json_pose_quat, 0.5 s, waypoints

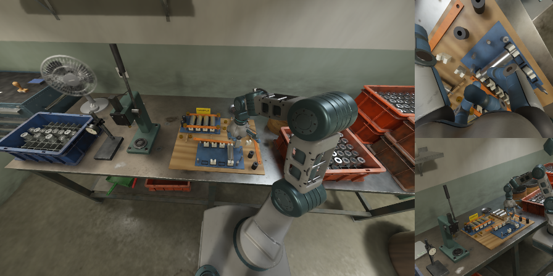R 499 53 935, 1 0 -100, -3 100 0, 84, tips 0 -126 135, 22 0 158, 0 -24 99, -23 0 158. Base. Head 4 50. Camera 16 169 1543, 64 5 -77, 8 -100 0
{"arm": {"position": [0.499, 0.053, 0.935], "rotation": [0.003, -0.015, 1.000, 0.002], "gripper": 0.084, "thumb": [0.000, -0.126, 0.135], "index": [0.022, 0.000, 0.158], "middle": [0.000, -0.024, 0.099], "ring": [-0.023, 0.000, 0.158]}, "base": [0.000, 0.000, 0.000], "head": [0.078, 0.880]}

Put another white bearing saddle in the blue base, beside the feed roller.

{"arm": {"position": [0.562, 0.016, 0.907], "rotation": [0.004, -0.056, 0.998, 0.003], "gripper": 0.083, "thumb": [0.000, -0.127, 0.135], "middle": [0.000, -0.023, 0.099]}}
